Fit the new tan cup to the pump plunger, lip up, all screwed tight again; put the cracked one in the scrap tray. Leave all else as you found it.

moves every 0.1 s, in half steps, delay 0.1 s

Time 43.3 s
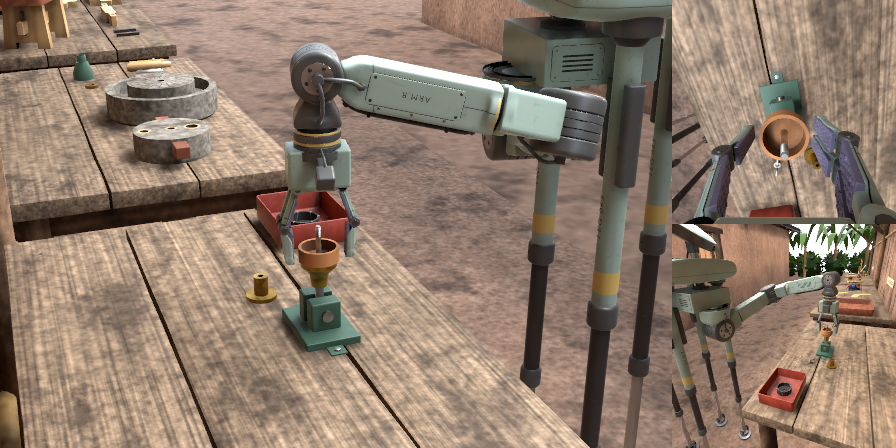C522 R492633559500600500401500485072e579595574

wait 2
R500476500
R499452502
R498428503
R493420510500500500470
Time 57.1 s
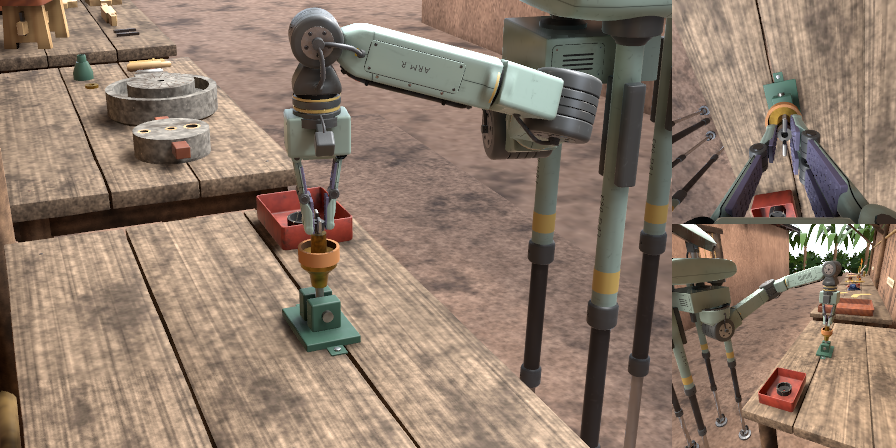C522 R492622560500600500401499487016e577589576

R500502500500578500500
R498502499500596500500e497500500
R498502499498606499500
R498502499498608499500
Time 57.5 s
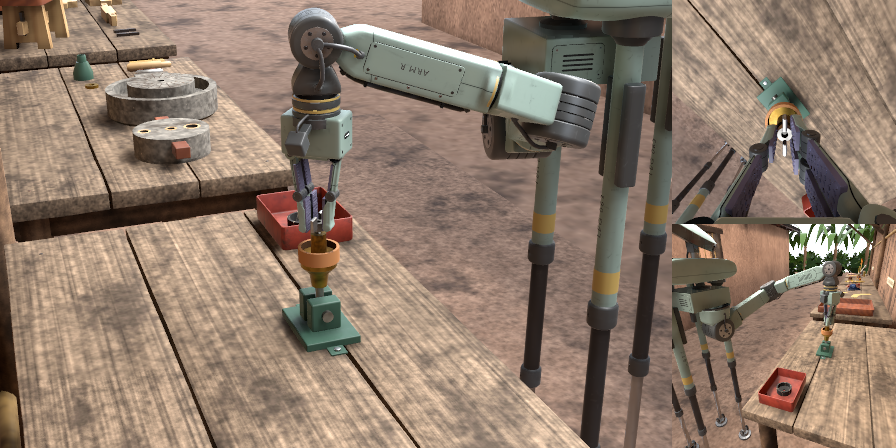C522 R492622560500600500410500543016e576590576

R500502500500606500500e502496501
R500502500500602500500
R500500500500590500500
R500500500500570500500
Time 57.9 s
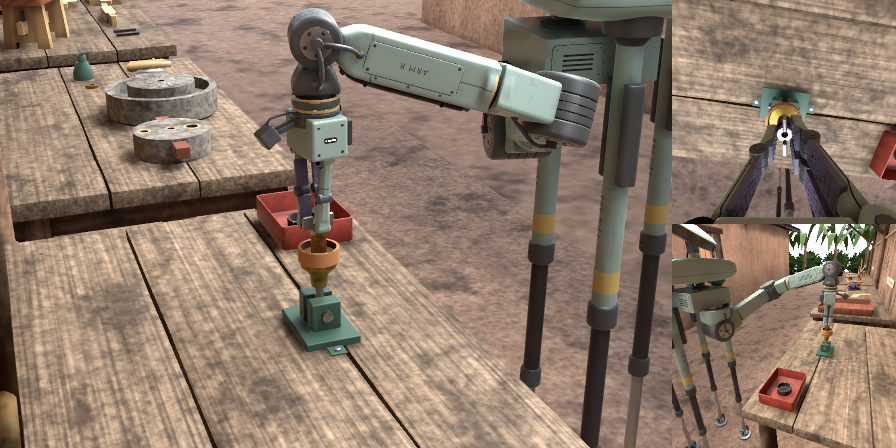C522 R492622560500600500462500593016e576590576

R500498500500540500500
R500494500
hold
hold
